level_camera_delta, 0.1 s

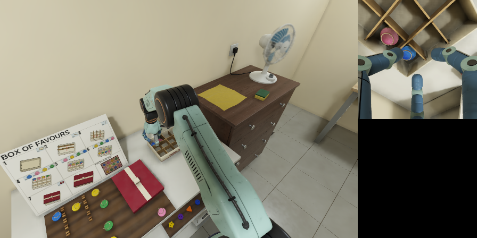R -139 705 634, 0 100 0, -57 0 -82, 45, tips 0 -31 147, 26 15 147, -26 15 147. Base. Camera 779, 0 65 76, 100 0 0

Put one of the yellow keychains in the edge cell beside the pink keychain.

R467500442499536500501t500500500m500500500 B500500500
